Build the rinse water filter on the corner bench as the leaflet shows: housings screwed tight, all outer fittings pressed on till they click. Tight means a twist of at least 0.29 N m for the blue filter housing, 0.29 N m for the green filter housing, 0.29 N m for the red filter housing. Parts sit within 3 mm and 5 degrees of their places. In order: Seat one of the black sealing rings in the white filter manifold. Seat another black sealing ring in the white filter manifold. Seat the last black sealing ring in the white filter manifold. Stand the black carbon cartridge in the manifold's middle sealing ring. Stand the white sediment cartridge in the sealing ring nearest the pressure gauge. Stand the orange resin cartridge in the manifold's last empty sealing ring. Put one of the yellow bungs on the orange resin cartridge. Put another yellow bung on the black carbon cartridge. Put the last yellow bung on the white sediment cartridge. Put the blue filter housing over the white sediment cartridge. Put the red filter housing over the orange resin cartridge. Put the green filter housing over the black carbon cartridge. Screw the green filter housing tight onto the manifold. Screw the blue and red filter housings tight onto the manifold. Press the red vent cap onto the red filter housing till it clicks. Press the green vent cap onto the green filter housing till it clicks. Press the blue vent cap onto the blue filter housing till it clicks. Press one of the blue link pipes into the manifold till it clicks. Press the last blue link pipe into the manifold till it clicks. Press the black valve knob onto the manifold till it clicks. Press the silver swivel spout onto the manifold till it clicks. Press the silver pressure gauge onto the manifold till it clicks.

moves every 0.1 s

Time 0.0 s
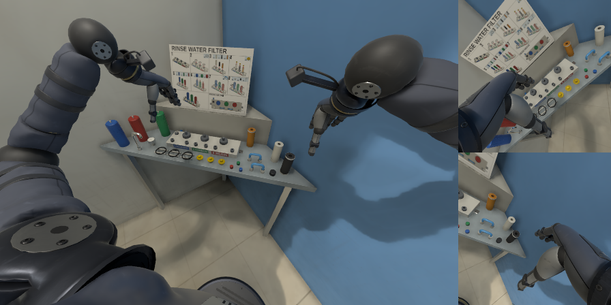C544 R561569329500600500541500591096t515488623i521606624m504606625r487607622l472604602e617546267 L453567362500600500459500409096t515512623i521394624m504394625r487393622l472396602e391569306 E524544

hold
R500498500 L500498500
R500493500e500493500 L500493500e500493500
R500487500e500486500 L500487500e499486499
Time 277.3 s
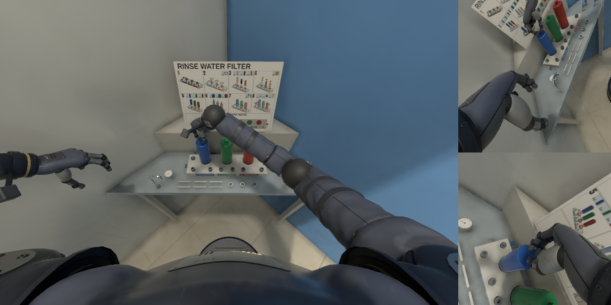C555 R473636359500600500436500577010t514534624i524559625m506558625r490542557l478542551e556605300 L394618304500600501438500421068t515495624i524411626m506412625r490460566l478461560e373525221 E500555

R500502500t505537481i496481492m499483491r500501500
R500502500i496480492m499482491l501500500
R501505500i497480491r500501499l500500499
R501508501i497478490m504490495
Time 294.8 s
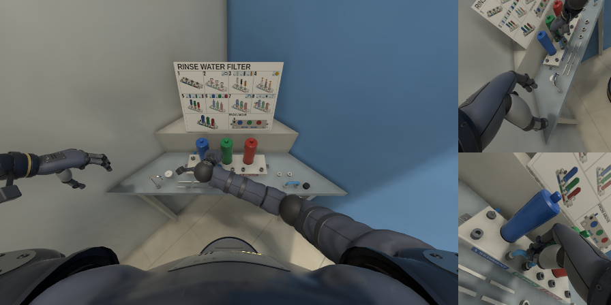C555 R486664343514597518498482598000t514543624i524551626m507552625r490540563l479540557e555624279 L394618304500600501438500421068t515495624i524411626m506412625r490460566l478461560e372525221 E500555

R501516499r500500497l500500498
R502516500i499496498
Rr500501498l500501498
hold
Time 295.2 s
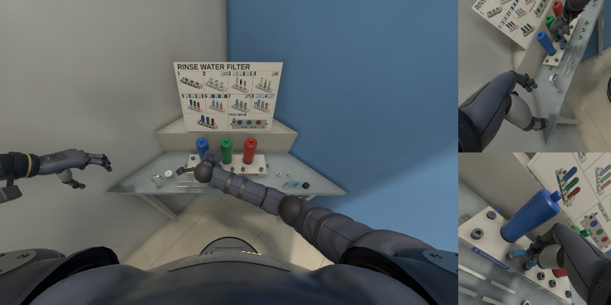C555 R486664344513597519498481598000t514543624i523551625m507553625r490540560l479540555e555624279 L394618304500600501438501421068t515495624i524411626m506412625r490460566l478461560e372526222 E500555

hold
hold
R501510500
R502504500
R501498501e504499504
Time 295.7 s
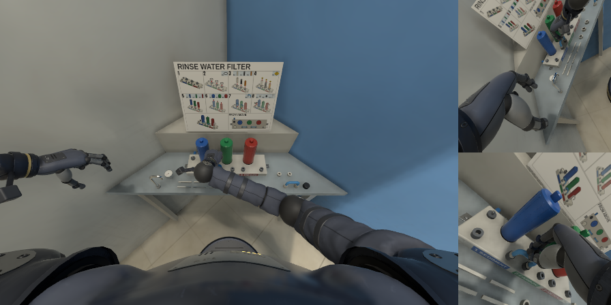C555 R486664343514597518498482598000t514544624i524552625m507553625r491541560l479541554e555624278 L394618304500600501438500421068t515495624i524411626m506412625r490460566l478461560e372525221 E500555

R501493500l500500501
R501493500t501501499i500501500m499501499r499500502
Rt500491500i501509500m500509500l501498503
Rt500484500i501514500m500514500l500498503
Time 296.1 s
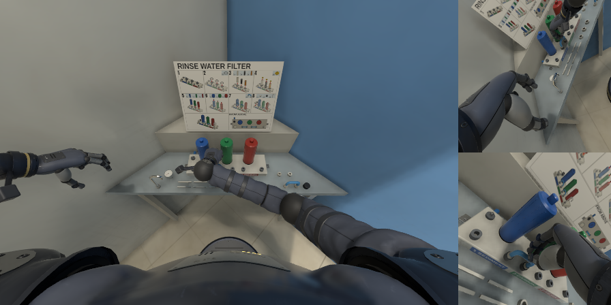C555 R487661343514598517498483599002t515540624i524556625m506557625r490541562l479540556e556624280 L394617304500600501438500421068t515495624i524411626m506412625r490460566l478461560e373525221 E500555

R501500500t500484501i500513500r500500502l500499504
Rt500490500r500500502l500500502
Rr500500502l501500502
Rr500500502
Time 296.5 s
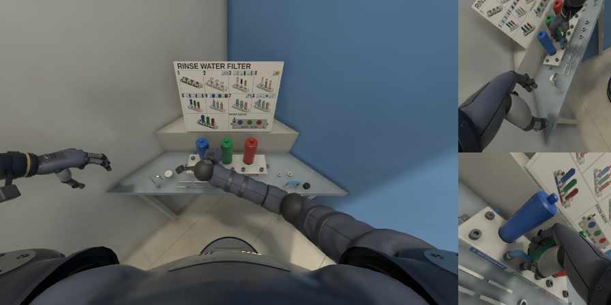C555 R487661343514598517498483599025t515527624i524567625m507567625r490541564l479539559e556624279 L394617304500600501438500421068t515495624i524411626m506412625r490460566l478461560e373525221 E500555

R500501500
R500506500
R501510500r500499501
R501513500
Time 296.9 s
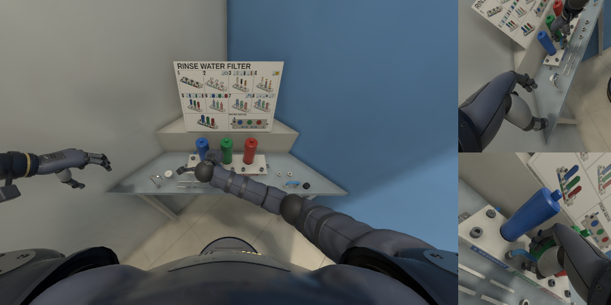C555 R487664343514598517498483599025t515527624i524567625m507567625r490540566l479539560e556624279 L394617304500600501438500421068t515495624i524411626m506412625r490460566l478461560e373525221 E500555

R501513500
R500507500
R500502500
hold
Rt500504500i500496500m500496500 L500500500
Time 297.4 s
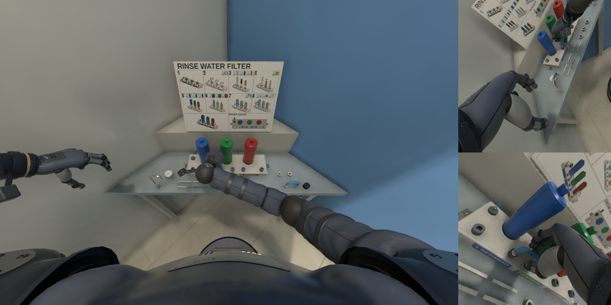C555 R487667343514598517498483599025t515527624i524567625m507567625r490540566l479539560e556624278 L394617304500600501438500421068t515495624i524411626m506412625r490460566l478461560e373525221 E500555

Ri500495500m500495500
Rt500504500i500495500
Rt500504500i500495500m500495500
Rt500504500i500495500m500495500
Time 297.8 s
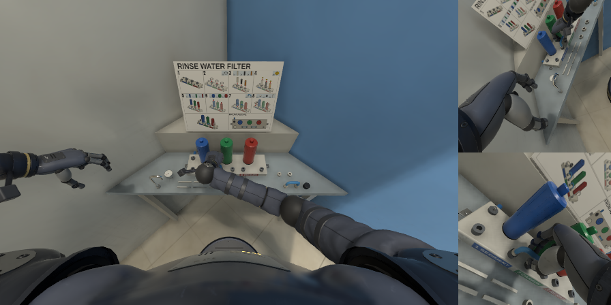C555 R487667343514598517498483599013t515532624i524560626m507560625r490540566l479539560e556624278 L394617304500600501438500421068t515495624i524411626m506412625r490460566l478461560e373525221 E500555

Rt500504500i500495500m500495500
Rt500504500i500494500m500498500
Rt500504500i500494500m499500500
Rt500503499i499498499m499497499
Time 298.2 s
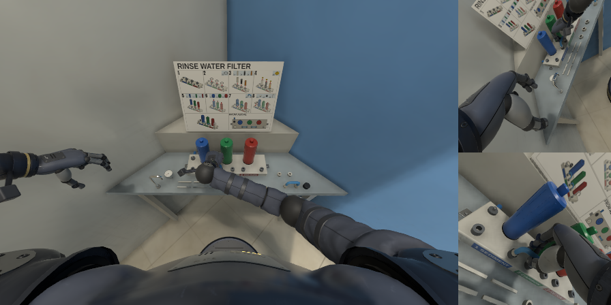C555 R487667343514598517498483599008t515535625i525556627m506559626r490540566l479539560e556624278 L394617304500600501438500421068t515495624i524411626m506412625r490460566l478461560e373525221 E500555

Rt500508497i498496498m499495498r500501498l500501498
Rt501513495i498494496m500492496r500500497l500500497
Ri499493497r500500497l501500497
Rt501513496i499493497m500492497r500500497l501500497
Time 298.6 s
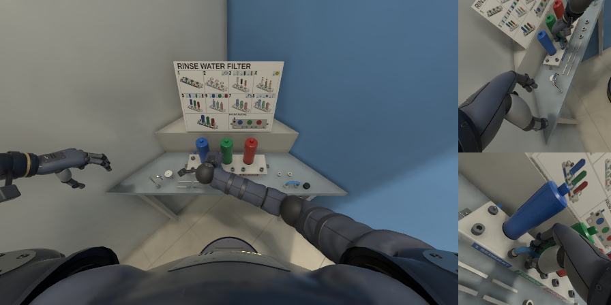C555 R487667343514598517498483599005t515537624i524556625m506557625r490540563l479539557e556624278 L394617304500600501438500421068t515495624i524411626m506412625r490460566l478461560e373525221 E500555

R500496500r500500497
R500494500r500500497l500500498
Rr500500497l500500498
hold
Rr500501497l500501498
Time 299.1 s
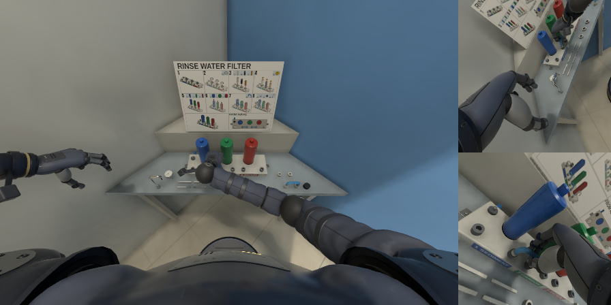C555 R487667343514598517498484599006t516536624i524556625m507557626r490540559l479539554e556624278 L394617304500600500438500421068t515495624i524411626m506412625r490460566l478461560e373525220 E500555

hold
hold
R500498499r500501499l500501499
R500499499t500511497i499495499m499495498
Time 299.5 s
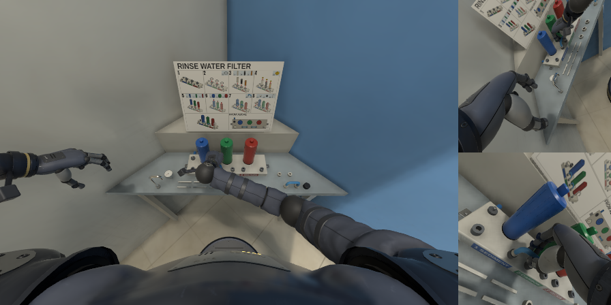C555 R487667343514598517498483599006t516535624i524556625m507557626r490541557l478541552e556624278 L394617304500600501438500421068t515495624i524411626m506412625r490460566l478461560e373525221 E500555

R500499499t500504499i500498499m500498499
Rt500499500i500501500m500501500r500499500l500499501
Rt500498500i500502500m500502500
R500500499t500497500i500504500m500503500
Rt500496500i500504500m500504500
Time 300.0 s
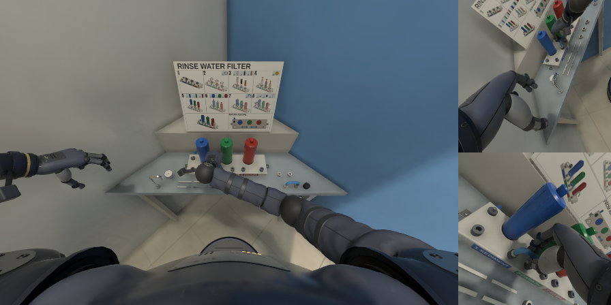C555 R487667343514598517498483599011t515533625i524558625m506559626r490541557l478540552e556624278 L394617304500600501438500421068t515495624i524411626m506412625r490460566l478461560e373525221 E500555

Rt500493500i500507500m500508500r500499502l501499503
Rt500496500i500506500r500501505l501499504
Rr500500505l501500503
Rl500500502
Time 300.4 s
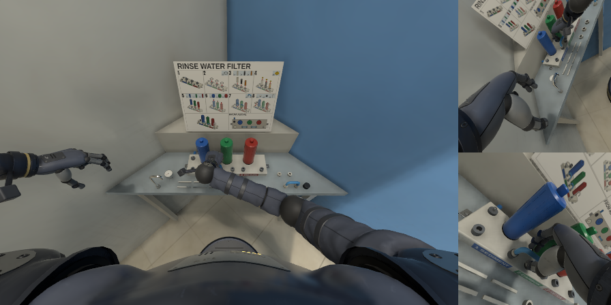C555 R487667343514598517498483599024t515527625i524565625m506567626r490541561l479539556e556624278 L394617304500600501438500421068t515495624i524411626m506412625r490460566l478461560e373525221 E500555

Rr500500502l500500502
Rr500500502
Ri499500500l500500502
Rr500500502
Rr500500502l500500502
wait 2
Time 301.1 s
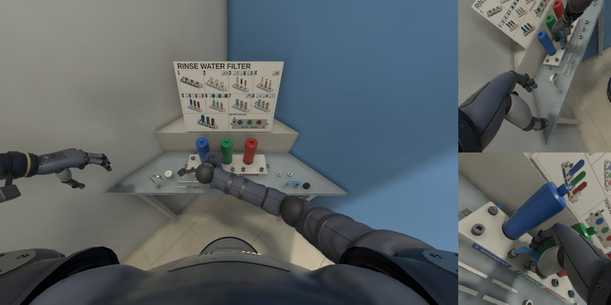C555 R487667343514598517498483599024t515527625i523566625m506567626r491540566l478539560e556624278 L394617304500600501438500421068t515495624i524411626m506412625r490460566l478461560e373525221 E500555

R501488499t500498500i500502500m500501500
R505478497
R520479488e524501498
R537486477e540505490
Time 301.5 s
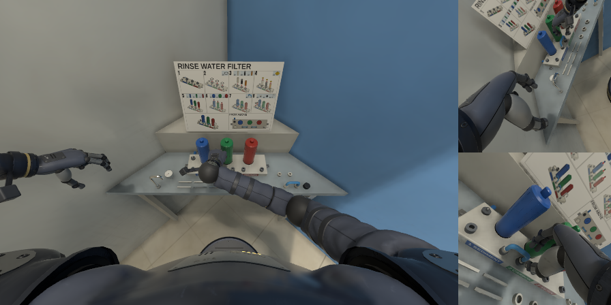C555 R493660339514598517498483599027t515526625i523568625m506568626r491540566l478539560e561625278 L394618304500600501438500421068t515495624i524411626m506412625r490460566l478461560e373525221 E500555

R547492471e549507482
R550496469500499500500e551505477
R551498470e553500475
R551499471500500500500e553495475
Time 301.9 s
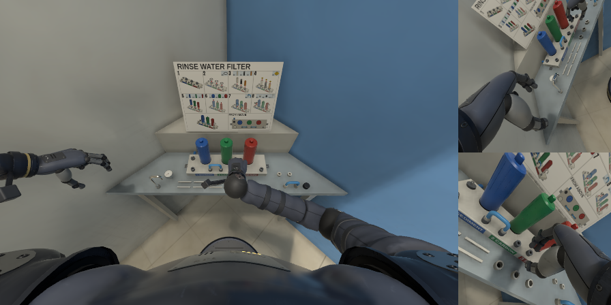C555 R515658327513598518497482598027t515525625i523568625m506568626r491540566l478539560e582627269 L394618304500600501438500421068t515495624i524411626m506412625r490460566l478461560e372525221 E500555

R553500475e554490474
R555501479e555484474
R557501485e555476475
R558502490e554470477
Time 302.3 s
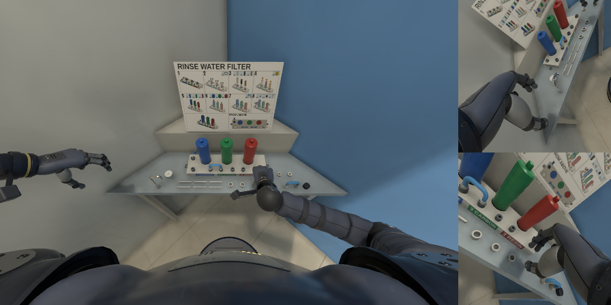C555 R536658319513597518497482598027t515525625i523568625m506568626r491540566l478539560e607619257 L394618304500600501438500421068t515495624i524411626m506412625r490460566l478461560e373525221 E500555

R558504497e551464479
R557505503e546460481
R557505508500499500500e540458484
R557507510e534458487
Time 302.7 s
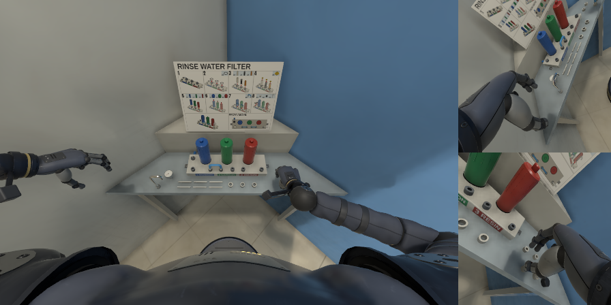C555 R564660320513598518496483598027t515525625i523568625m506568626r491540566l478539560e627602249 L394618304500600501438500421068t515495624i524411626m506412625r490460566l478461560e373525221 E500555

R555508511
R549510511
R532515507
R514517503
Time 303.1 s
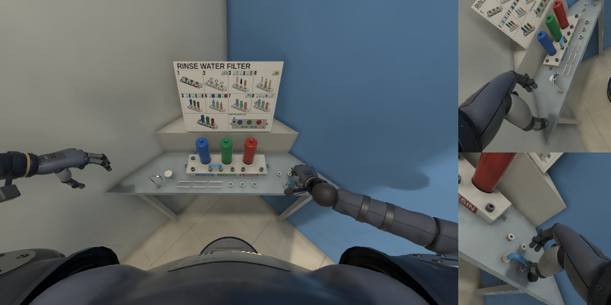C555 R582666324513598518496483598027t515525625i523568625m506568626r491540566l478539560e635589245 L394617304500600501438500421068t515495624i524411626m506412625r490460566l478461560e372525221 E500555

R504511501
R500504500
hold
hold
hold
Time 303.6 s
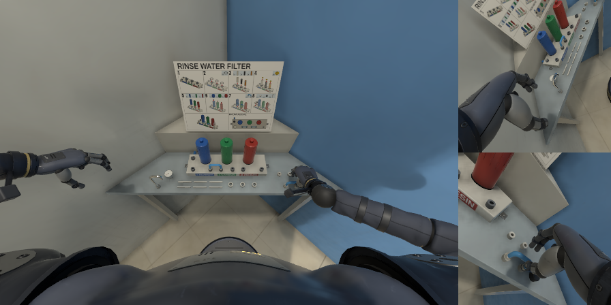C555 R582668324513598518496483598027t515525625i523568625m506568626r491540566l478539560e635591245 L394617304500600501438500421068t515495624i524411626m506412625r490460566l478461560e373525221 E500555

hold
R501508499500501500500
R501515499499502500500
R500515499
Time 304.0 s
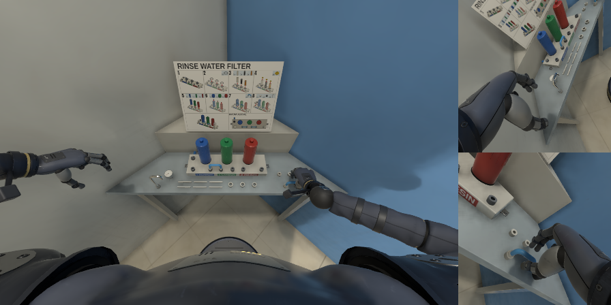C555 R583672324513598517498483599027t515525625i523568625m506568626r491540566l478539560e634593245 L394617304500600501438500421068t515495624i524411626m506412625r490460566l478461560e373525221 E500555

R500512500500501500500
R500508500
hold
R500500499
Rt500506499i500496500m500495499
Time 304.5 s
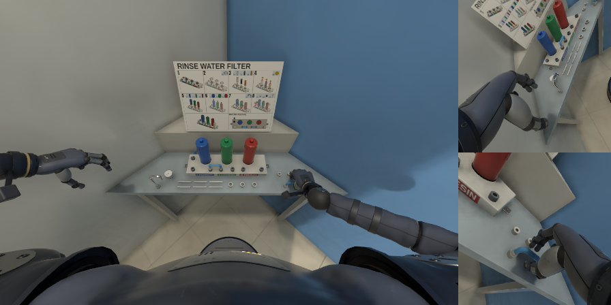C555 R583674324513598517498483599027t515525625i523568625m506568626r491540566l478539560e632595244 L394617304500600501438500421068t515495624i524411626m506412625r490460566l478461560e373525221 E500555

Ri500495500m500494499
Rt500506500i500495500m500494500
Ri500495500m500495500
Rt500503500i500495500m500495500
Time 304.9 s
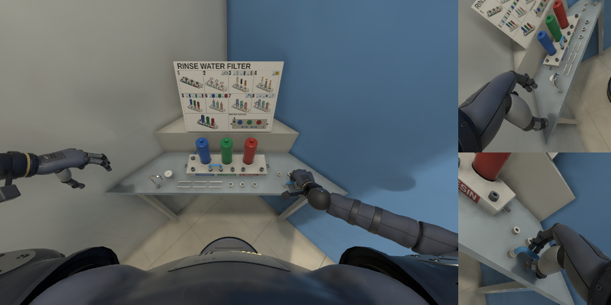C555 R583674324513598517498483599015t515532624i523562625m506561625r491540566l478539560e632595244 L394617304500600501438500421068t515495624i524411626m506412625r490460566l478461560e373525221 E500555

Rt500504500i500495500m500495500
Rt500504500i500495500m500495500
Rt500499500i500495500m500499500
Rt500502499i500499499m500498499
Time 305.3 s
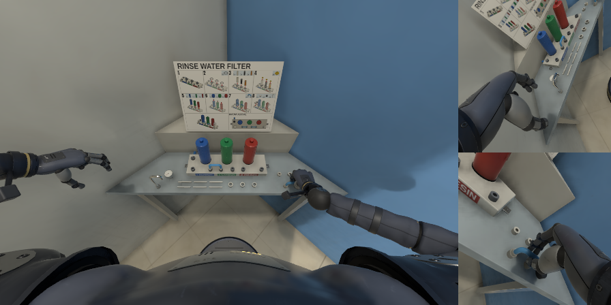C555 R583674324513598517498483599009t515533625i524558626m507557626r491540566l478539560e633595244 L394617304500600501438500421068t515495624i524411626m506412625r490460566l478461560e373525221 E500555

Rt500508498i500498499m500496498r500500499l501500499
Rt501515495i499496498m499494497r500500497l501500497
Rt501516495i499494498m499493497
R500499500r500500497l501500497
